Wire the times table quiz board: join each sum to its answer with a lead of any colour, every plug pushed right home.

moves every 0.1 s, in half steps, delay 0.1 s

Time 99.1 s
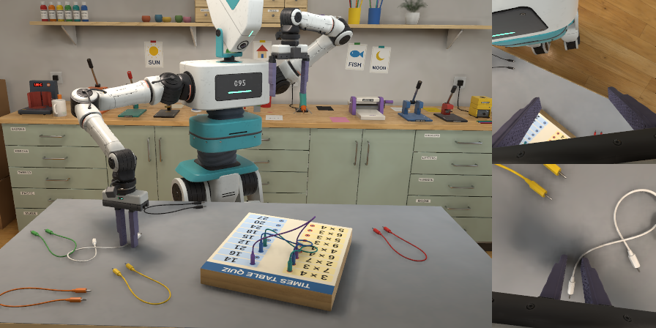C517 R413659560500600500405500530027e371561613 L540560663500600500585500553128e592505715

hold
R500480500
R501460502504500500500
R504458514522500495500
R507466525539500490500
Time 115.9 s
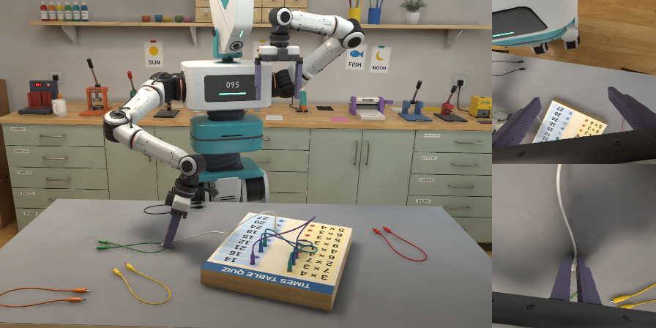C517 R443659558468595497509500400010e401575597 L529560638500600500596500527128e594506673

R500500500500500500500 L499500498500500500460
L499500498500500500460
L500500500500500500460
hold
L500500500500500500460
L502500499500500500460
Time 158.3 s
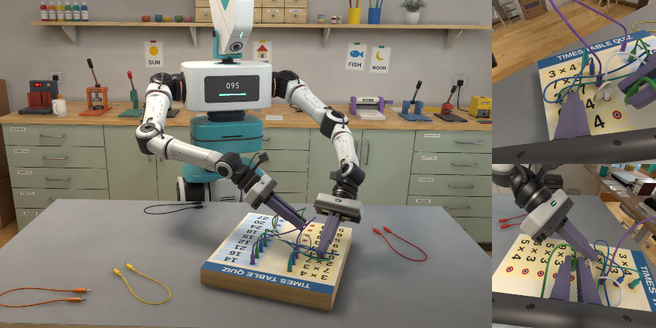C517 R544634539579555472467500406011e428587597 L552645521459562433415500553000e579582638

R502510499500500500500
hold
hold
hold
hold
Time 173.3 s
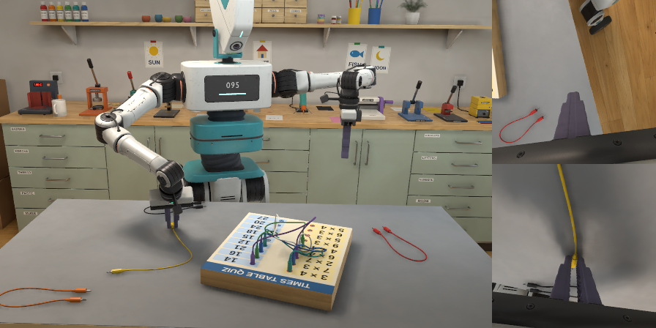C517 R443656590491585552402503478011e393577601 L589610633500600500515500599000e618548703

R578446525483482460500
R593458530478476455500
R600466531475474452500e479496511
R603470532473476453500e484498509
R605470531470476454500
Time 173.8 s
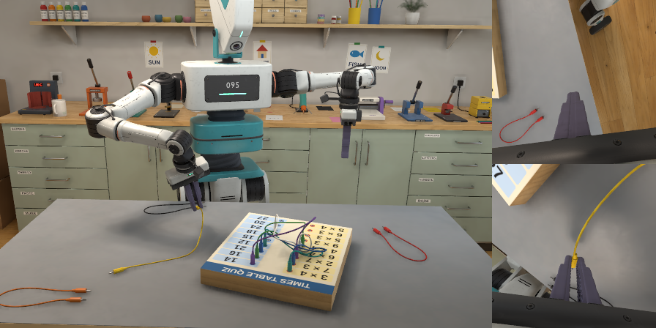C517 R467642598519593533418534453011e385573604 L589610633500600500515500599000e618547703

R606470529468476455500
R606470520466476456500
R603470508463476459500
R598470486461478460500
R592470461459478461500
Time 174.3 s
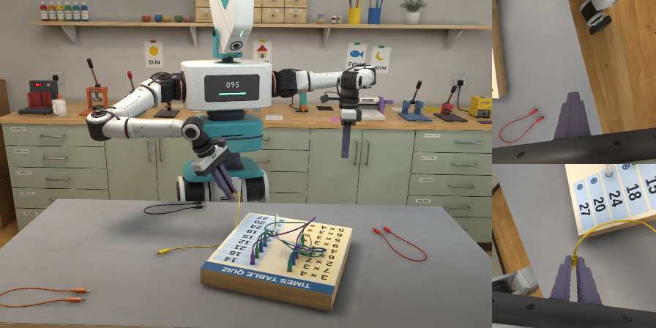C517 R496633602551586511449540424011e388578604 L589610633500600500515500599000e618547703

R583472440456480464500
R578476427455482465500
R579486431455482467500e525524498
R579500440454486470500e530532500
R568526456461490475500
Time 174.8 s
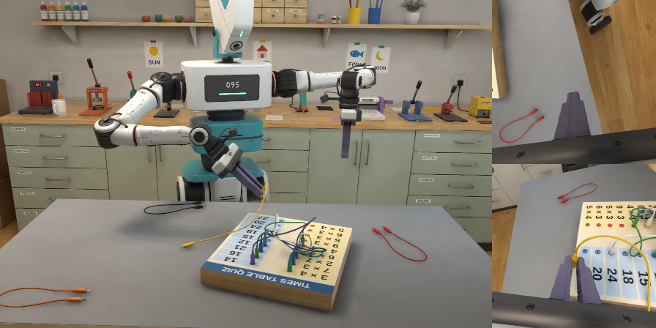C517 R517627588574567493473519406011e393582603 L589610633500600500516500599000e618547703

R555544472472494481500
R535546485483498490500
R517536493
R505520496
R499508498
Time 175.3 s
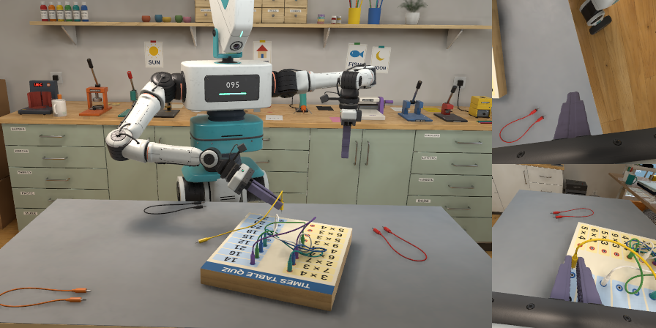C517 R531635581583553483480500402011e401593605 L589610633500600500515500599000e618547703

hold
hold
hold
hold
R499506498
R499510498
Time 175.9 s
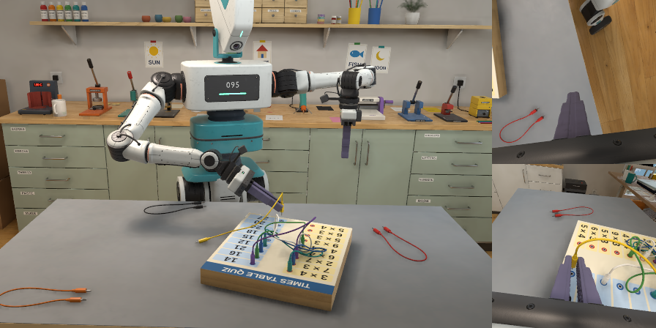C517 R531636581583553483480500402011e401593605 L589610633500600500515500599000e618547703

R500514500
R500518500
R500518500
R500518500
R500516500
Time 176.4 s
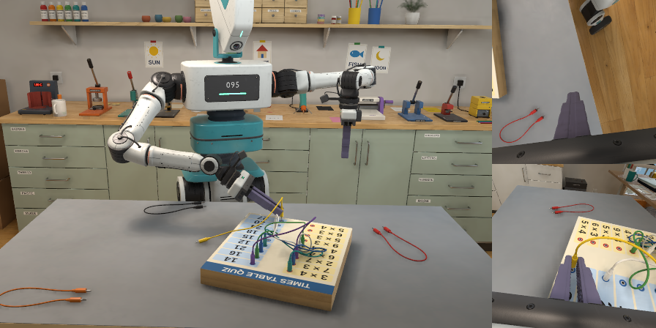C517 R530641581583553483480500402011e401595606 L589610633500600500515500599000e618547703

R500514500
R500512500
hold
hold
R498514501
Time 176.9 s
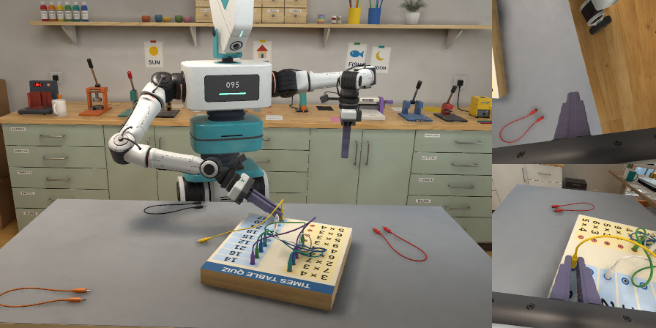C517 R531643581583553483480500402011e402596606 L589610633500600500515500599000e618547703

R497524499
R496534500
R494540501
R494534501
hold
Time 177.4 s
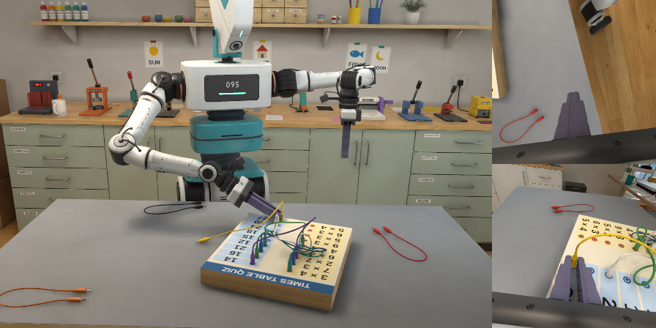C517 R531644581585550483480500402011e401597607 L589610634500600500516500599000e618547703

hold
hold
R496524500
R496516500e505490491
R498508501
R498500501
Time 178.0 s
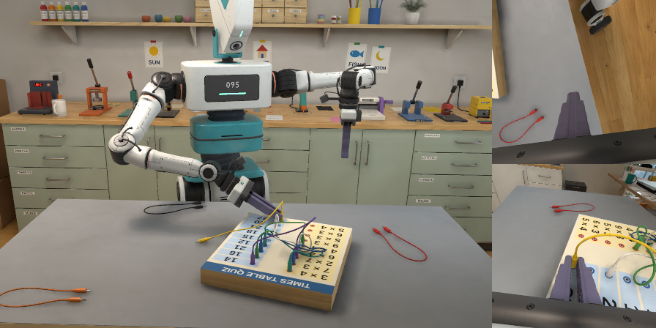C517 R531644581584551483480500402011e401596607 L589610634500600500515500599000e618547703

R498498501
hold
hold
R498498501500498500510
hold
hold
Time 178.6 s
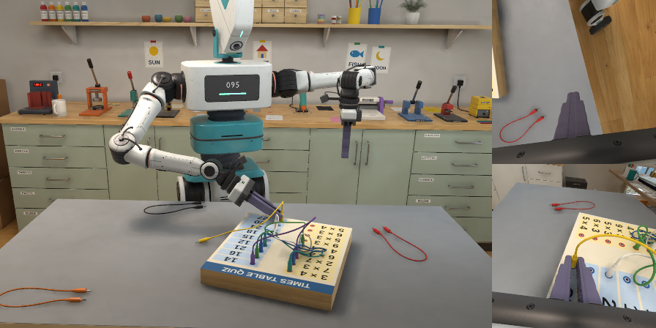C517 R531644581583553483480500402011e402595606 L589610633500600500515500599000e618547703

hold
hold
hold
hold
hold
R494492501
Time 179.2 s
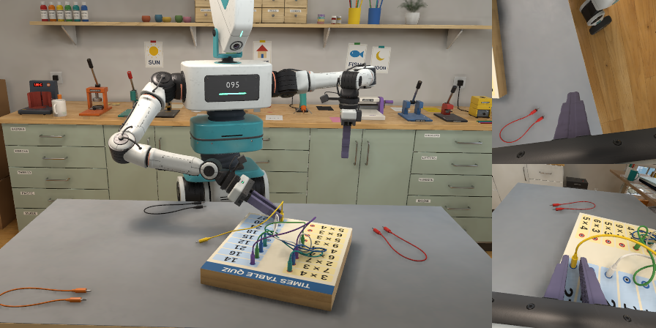C517 R530644581583553484481500402021e402595606 L589610633500600500516500599000e618547703

R484484503
R471470504
R460456504499500503507
R457440501501500513500
R460430498501500523500
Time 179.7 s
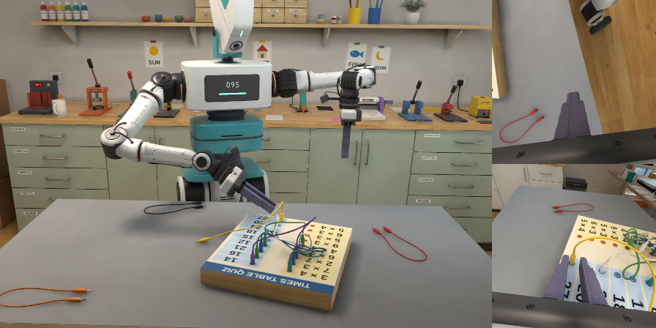C517 R523636582582555483480499402021e395591606 L589610633500600500516500599000e618547703

R464424492499498539500
R463426490501496552500e543402447
R460442489501494558500e561402450
R453468487502494560500e570414461
R445502484505494561500
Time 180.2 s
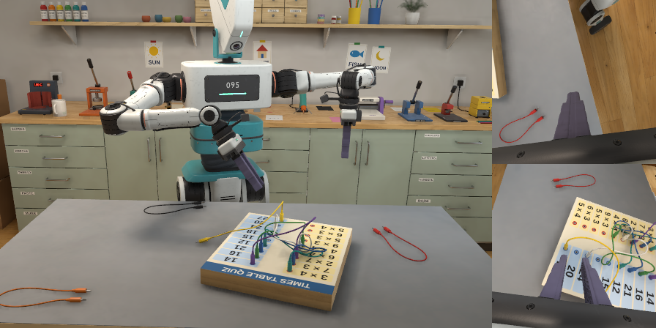C517 R510618579547587486486492401028e404565594 L589610633500600500515500599000e618547703

R437530481505494561500
R434546478504494559500
R434552478504494559500
R434554478504494559500
R434554478506494559500
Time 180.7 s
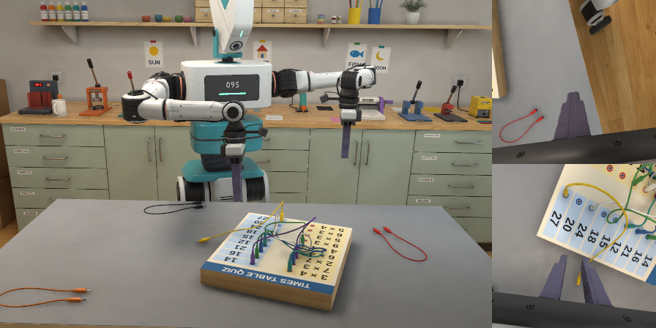C517 R494628574499600492496492400028e419559591 L589610633500600500515500599000e618547702

R432556479506494559500
R432556479507494556500
R434552478507496547500
R439548479504498535500
R454538485502498521500
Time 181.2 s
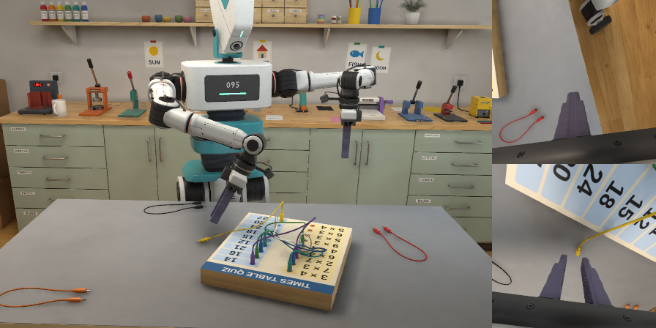C517 R476643568451587498503499400028e439563592 L589610633500600500516500599000e618547703

R472524490499498509500
R487510495
hold
hold
R501516497500502480500
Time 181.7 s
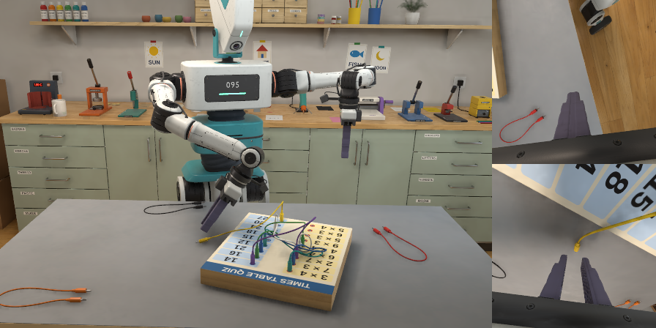C517 R470647566445584498504500400028e441567593 L589610633500600500515500599000e618547703

R501532497501504462500
R498542496502506460500
R501546497502504469500
R502540499501502482500
R502528499499500494472
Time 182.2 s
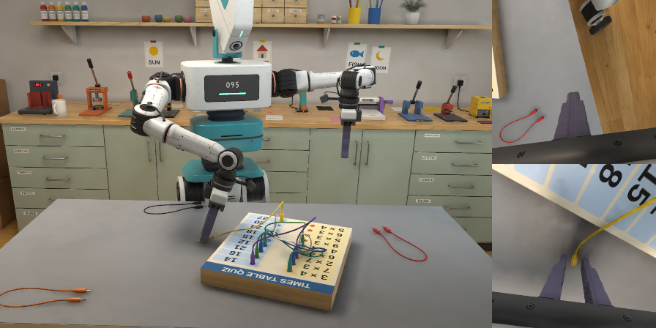C517 R470657566470595500501500400028e425569592 L589610633500600500515500599000e618547703

R500516500
hold
hold
hold
hold
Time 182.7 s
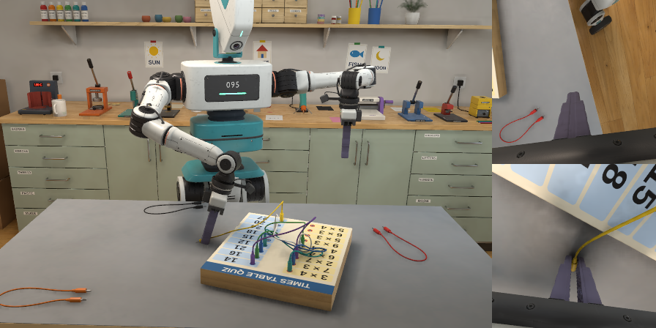C517 R471659566472596500501500400011e423571592 L589610634500600500515500599000e618547703

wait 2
R506488498499502498500
R516466497497502493500
R530432500495504483500
R543410503493506473500
R555400502491508465500
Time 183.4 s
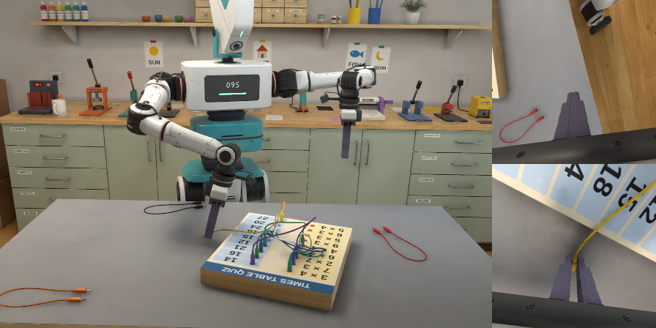C517 R474651566478598498499497400011e420567592 L589610633500600500515500599000e618547703

R567402499490510461500
R582414499490510456500
R594426501492510456500
R602434495492510456500
R608442488492510456500
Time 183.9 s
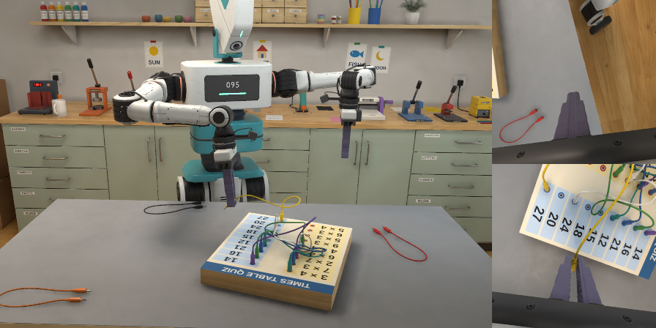C517 R497625565519597487486490402011e412560592 L589610633500600500515500599000e618547703

R610456483492510456500
R612470476494508455500
R615486468494508455500
R612504463493508453500
R602532465495508452500e526564510
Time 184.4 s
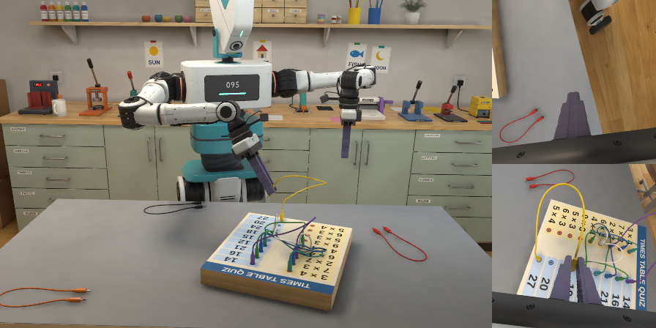C517 R529616559555580478473492404011e419568592 L589610633500600500515500599000e618547703

R587556469496508454500
R566578476497506462500
R545590483497504473500
R527578486498502486500
R512558488498500494500
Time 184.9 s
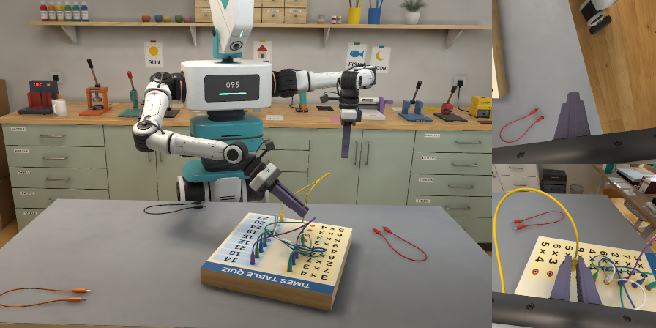C517 R548633552578557473467500406011e426587597 L589610633500600500516500599000e618547703

R500538485
R494520481
R494508481
R496502485
R496500491
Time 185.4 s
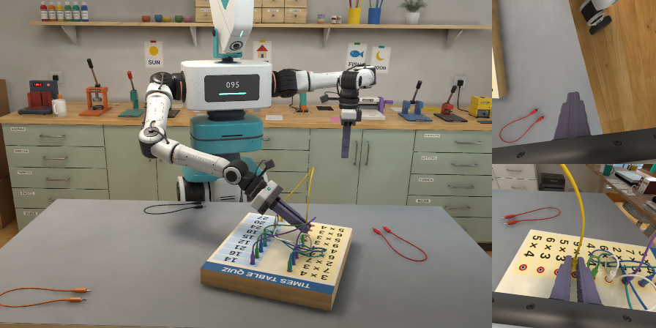C517 R548640548579556473467500406011e428588598 L589610633500600500515500599000e618547703

hold
hold
hold
R500500500
hold
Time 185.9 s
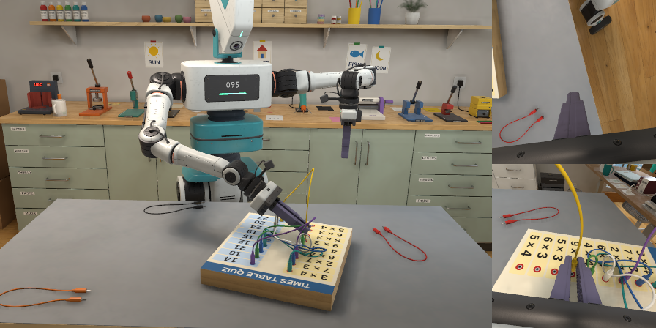C517 R547640547578556473467500406011e428588598 L589610633500600500515500599000e618547703

hold
hold
R500506500
R498512501
R498516501
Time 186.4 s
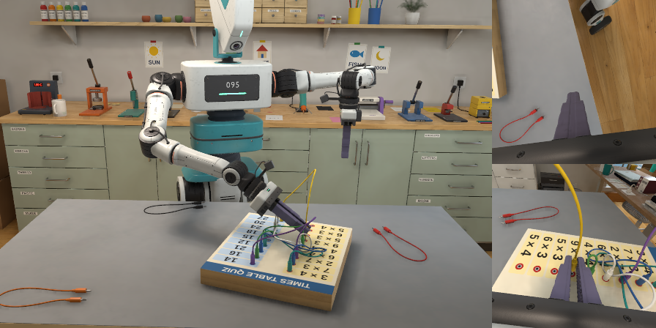C517 R547640547578556473467500406011e429588598 L589610633500600500515500599000e618547703

R500516500
R500512500
hold
hold
hold
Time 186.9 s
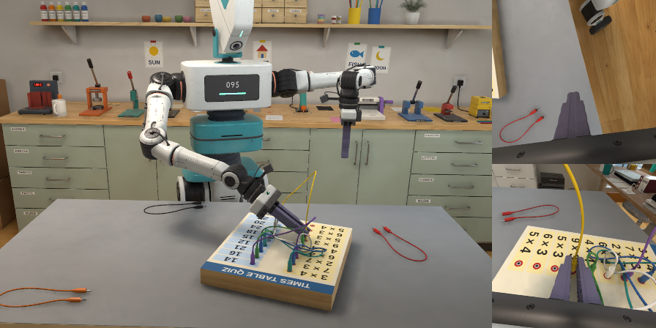C517 R547642547579555473467500406011e429589599 L589610634500600500515500599000e618547703

R500514500
R498524501
R496532502
R496540502
R496538502
hold
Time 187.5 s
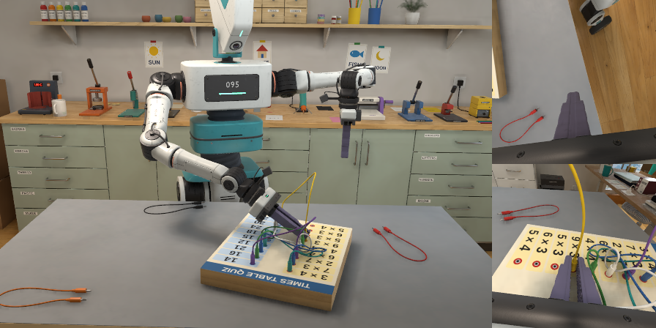C517 R547644547580553472467500406011e429591600 L589610634500600500516500599000e618547703

hold
R496524502
R498516501502500506500
R500506500
R500498500
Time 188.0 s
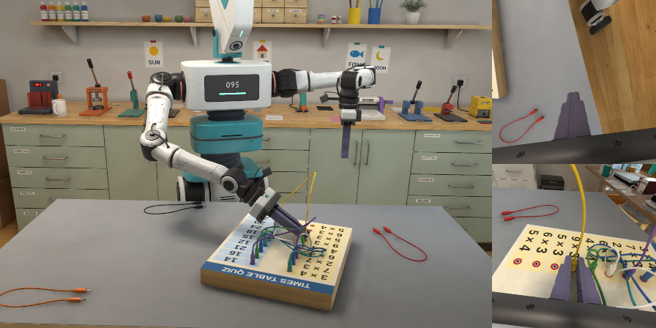C517 R547644547580554472467500406011e429591600 L589610634500600500515500599000e618547703

hold
hold
R500496500
hold
hold
R500496500500500500510
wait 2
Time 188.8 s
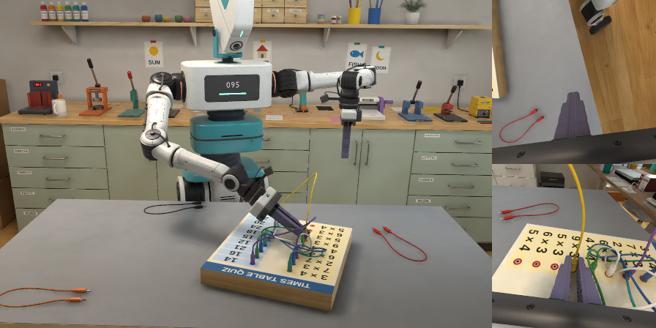C517 R547644547579555473467500406011e429590599 L589610633500600500515500599000e618547703

hold
hold
hold
hold
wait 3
R493494503
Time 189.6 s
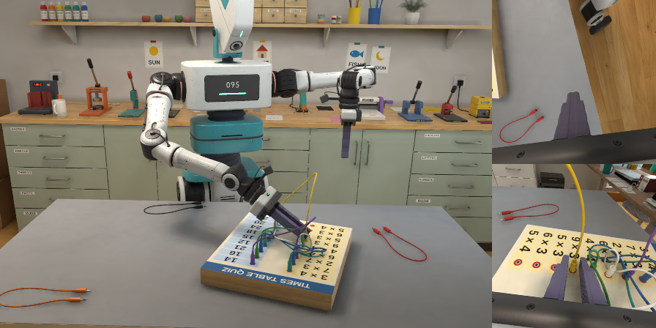C517 R547644547579555473467500406021e429590599 L589610633500600500516500599000e618547703

R483484505
R470466511
R458450514500500500507e442474488
R449434518501500502500
R440426522502498506500
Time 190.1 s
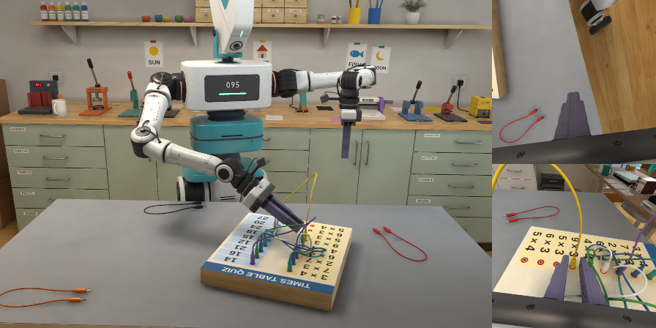C517 R541637549579555472467500406021e420587598 L589610633500600500515500599000e618547703

R425434528503498507500
R408456535504498509500
R394482541505498511500
R385500547505498511500
R386516553505496511500e402474540
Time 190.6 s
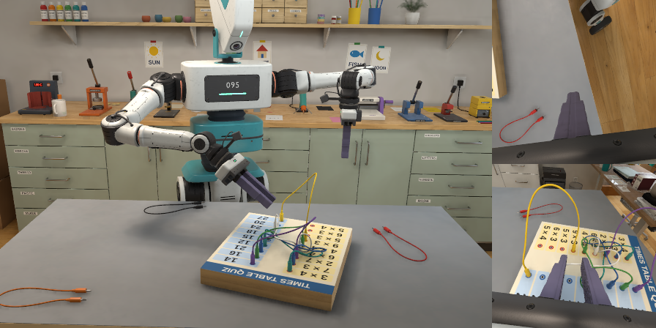C517 R518622557574562474467499406028e397578599 L589610633500600500515500599000e618547703

R387524557503496512500
R392526562503498512500
R393530565505498511500
R394532567506496513500
R395532569506496513500
